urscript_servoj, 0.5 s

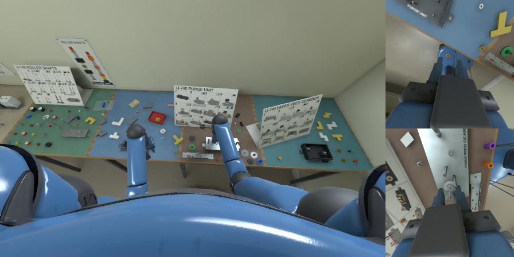R joints -13 12 81 0 -93 103, 498 -119 888, 0 0 -100, -100 1 0, 29. L joints 9 -8 117 0 -108 8, 375 265 960, 0 0 -100, 30 -95 0, 33. Torso joints 817. Base. Camera 97 3 1726, 50 2 -87, 5 -100 0
servoj([-0.2264, 0.2046, 1.4148, 0.0017, -1.6189, 1.8052]) # right
rq_move(175) # right
servoj([0.1647, -0.1406, 2.0357, -0.0009, -1.8929, 0.1373]) # left
rq_move(164) # left
set_torso([0.817])
set_base([0.000, 0.000, 0.0000])

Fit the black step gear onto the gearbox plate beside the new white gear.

servoj([-0.1414, 0.1379, 1.6288, 0.0023, -1.7664, 1.7205]) # right
rq_move(167) # right
servoj([0.1631, -0.1416, 2.0376, -0.0013, -1.8933, 0.1387]) # left
set_base([0.000, 0.000, 0.0002])
